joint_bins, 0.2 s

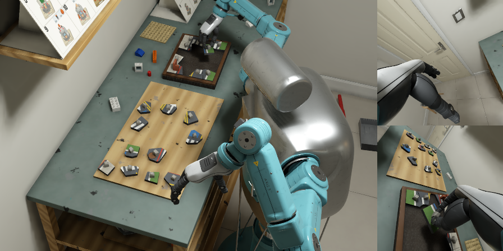R joints 121 129 -94 70 -70 92 101, 129 -691 120, 0 1 -100, 92 39 0, 5, tips 15 32 124, 16 59 125, 6 44 72. L joints 135 61 -63 107 98 -115 48, 388 310 475, 0 0 -100, -100 0 0, 96, tips 15 12 123, 21 -106 124, 4 -106 125. Torso joints 272. Base. Camera 583 1066 1509, -15 -68 -72, -98 19 2

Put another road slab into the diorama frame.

130 136 134 113 119 115 140 8 128 128 128 128 128 128 128 128 128 129 127 128 127 128 127 128 255 128 128 128 128 128 128 128 128 128 127 128 128 128
